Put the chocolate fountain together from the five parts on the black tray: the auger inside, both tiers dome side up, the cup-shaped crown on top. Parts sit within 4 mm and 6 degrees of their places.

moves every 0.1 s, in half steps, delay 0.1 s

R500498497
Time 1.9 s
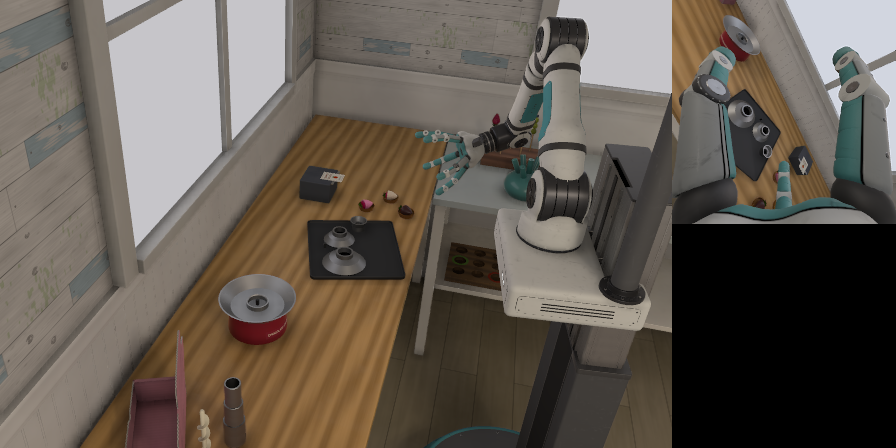C532 R579718678407531481481503598158t500410647i585472647m553573647r447573647l415472647e635615632

R496498493500498500500t500504500i496501500m498497500r502497500l504501500
R490500484500496500500t500507500i493502500m496494500r504494500l507502500
R478502466501492499500t500510500i491503500m494492500r506492500l509503500
R464502449501486499500t500510500i490503500m494491500r506491500l510503500
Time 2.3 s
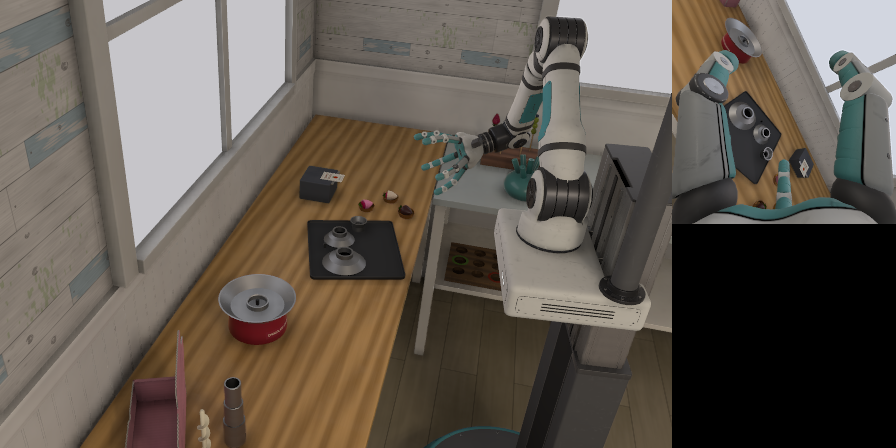C532 R577718676407531479479503598153t500415647i580474647m550568647r450568647l420474647e634615631

R453504431501482496500t500509500i490504500m494491500r506491500l510504500
R445506420502478493500t500507500i490504500m494491500r506491500l510504500
R442506414503474492500t500505500i490504500m493491500r507491500l510504500
R440506413504472487500t500505500i490503500m493491500r507491500l510503500
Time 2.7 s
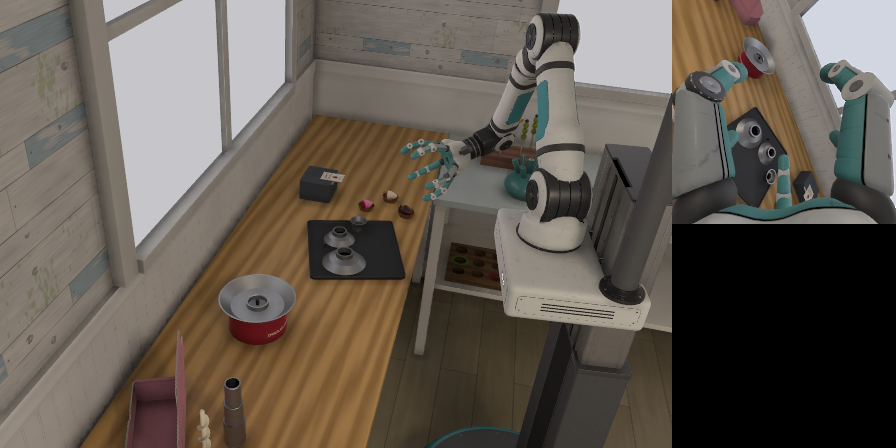C532 R566720660413535466465503594129t500426647i568478647m542558647r458558647l432478647e628612628

R439506414507472485500t500506500i489503500m493491500r507491500l511503500
R440506413509472483500t500507500i489503500m493491500r507491500l511503500
R442506414510472485500t500508500i491503500m497497500r503497500l509503500
R440506416512472483500t500509500i496501500m497496500r503496500l504501500
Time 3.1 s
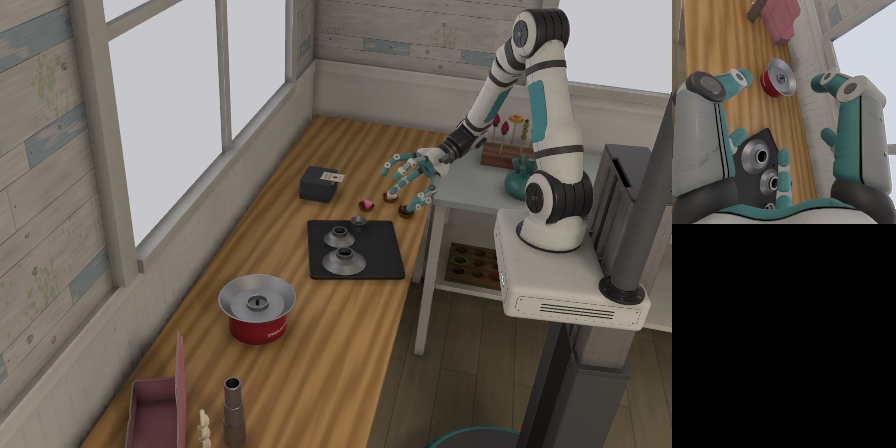C532 R553722641426547451446503584107t500434647i556482647m534547647r466547647l444482647e618608620

R442506414512472483500t500509500i497501500l503501500
R442506414514472483500t500498500
R440506416516472485500t500507499i484505497m490486497r510486497l516505497
R442506414514472486500t500501500i499500500m499499500r501499500l501500500
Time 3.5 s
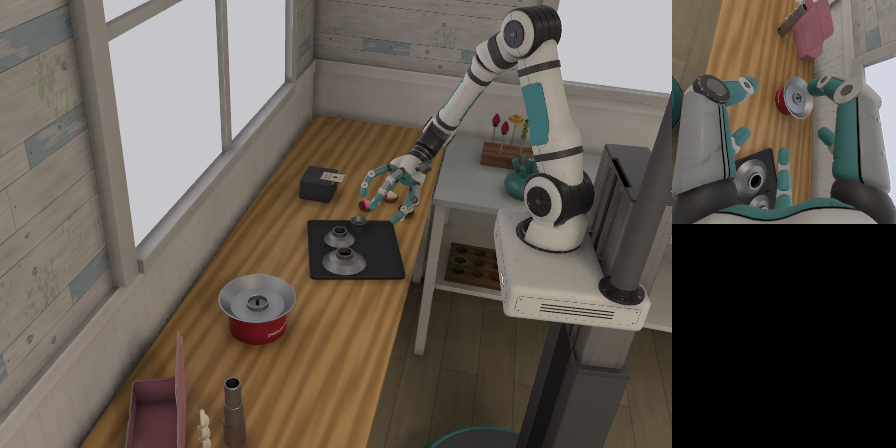C532 R539724620447562442428503569096t500440647i550484647m531543647r469543647l450484647e608603607

R442506414516472488500t500504500m501501500r499501500
R442508414519474488500t500502500i507498501l493498501
R440508413519474488500
R440508413519476490500
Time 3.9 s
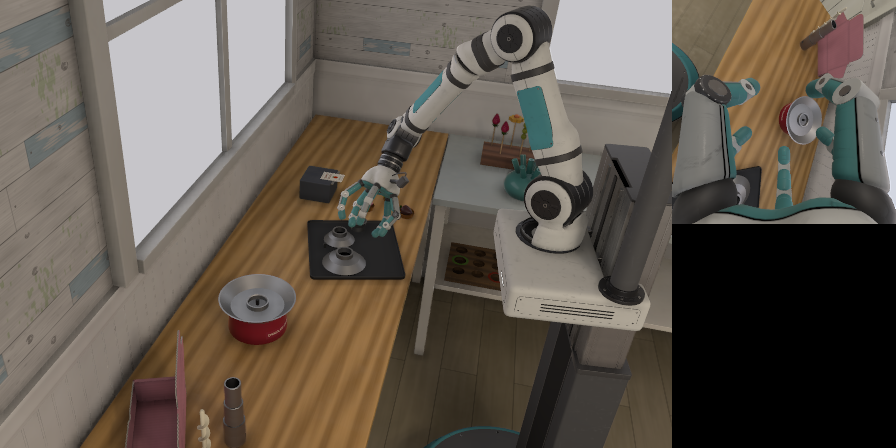C532 R528726603464573442417503555093t500444647i551483647m531544647r469543647l449483647e602603600

R442510414519476490500
R443510413519478490500
R443510413518478493500
R443508413520480495500
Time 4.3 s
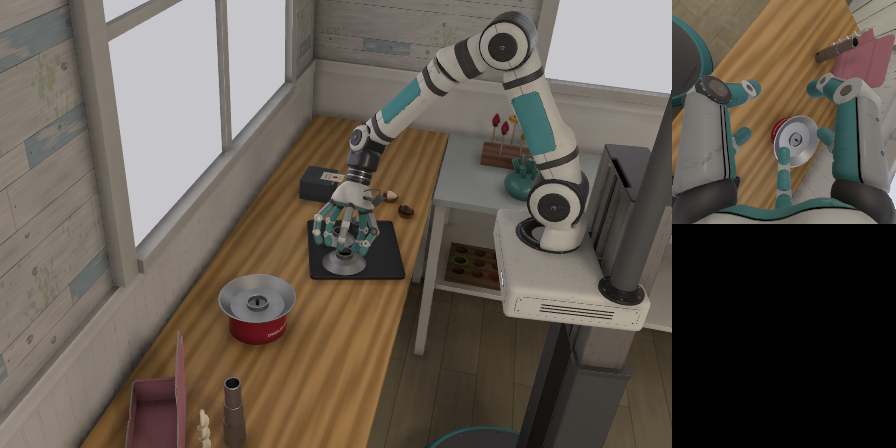C532 R514729584481584449408503540093t500445647i552483647m532544647r468544647l448483647e594604591

R443510413520482495500
R443510413521482496500
R443512413521482496500
R443512413521484496500
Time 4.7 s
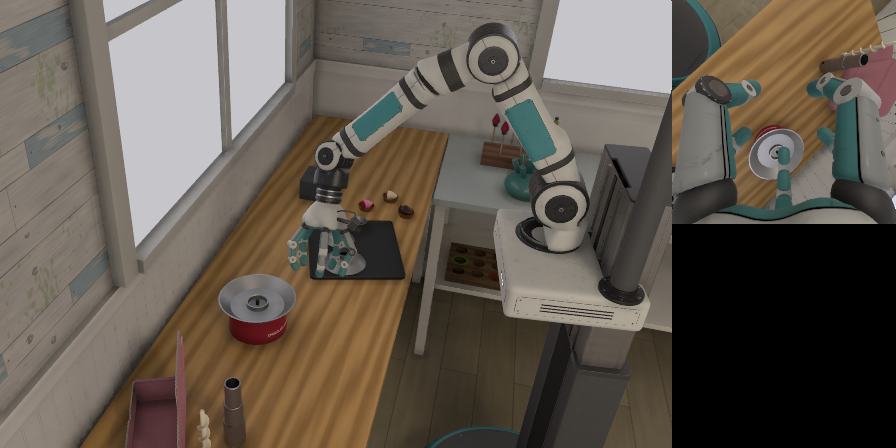C532 R502732565491592461404502526093t500445647i552483647m532544647r468544647l448483647e585607581

R443514413520484497500
R445516414520486497500
R443516416521486499500
R445516414520486500500
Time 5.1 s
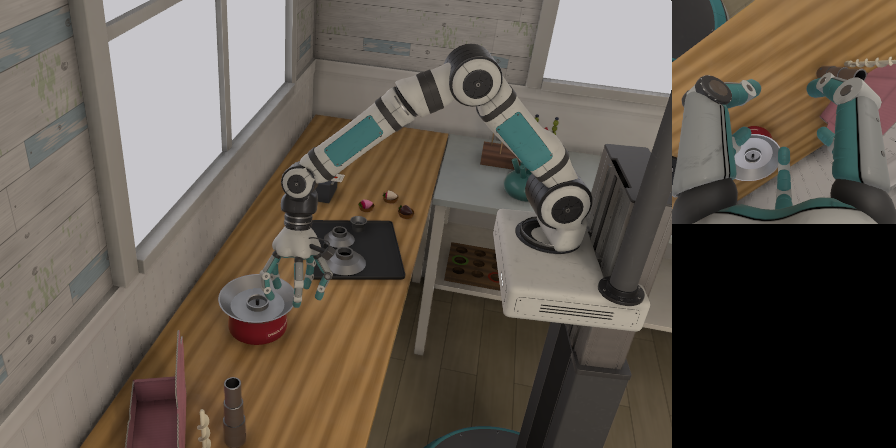C532 R489736546498597476401502515093t500445647i552483647m532544647r468544647l448483647e574615570

R445518414520488500500
R446520416520490500500
R446524416517490503500
R446526416514490503500
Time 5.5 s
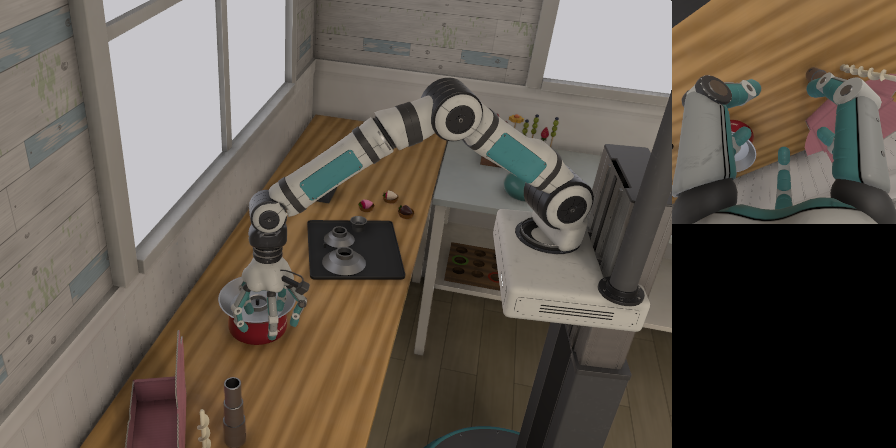C532 R474742525500600493400501505093t500445647i552483647m532544647r468544647l448483647e562632554

R449530421510490502500
R453532429507492502500
R459536437504492501500
R467544449503494503500
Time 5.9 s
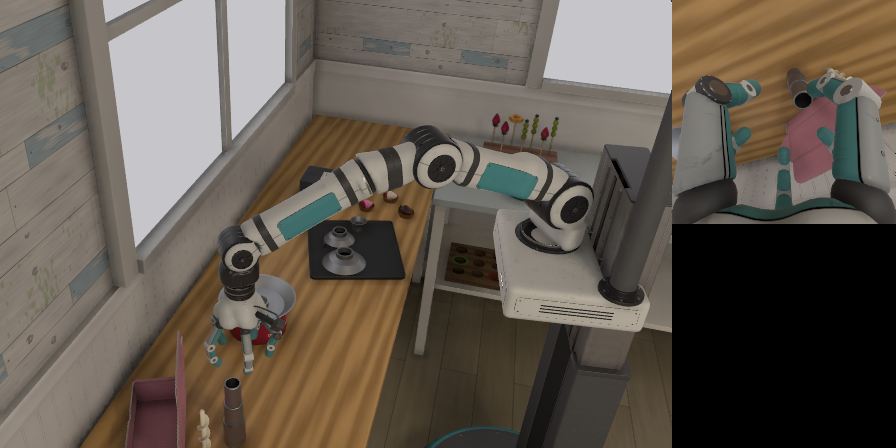C532 R463750509501600500400501498093t500445647i552483647m532544647r468544647l448483647e554654544

R478546466501496501500
R490534484
R499520499
R503506503
